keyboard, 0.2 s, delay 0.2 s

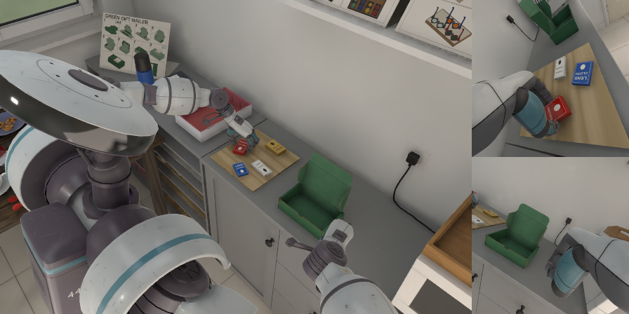R 279 1001 659, 9 95 31, 62 -30 72, 0, tips 30 54 100, 26 60 154, 9 54 93. L 14 1121 1246, 3 98 18, -92 -4 39, 47, tips 22 -24 153, 30 -91 154, 5 -91 154. Base. Camera 1958, -1 69 72, 100 1 0

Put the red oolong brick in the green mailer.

L> r23 s26 e2 x15
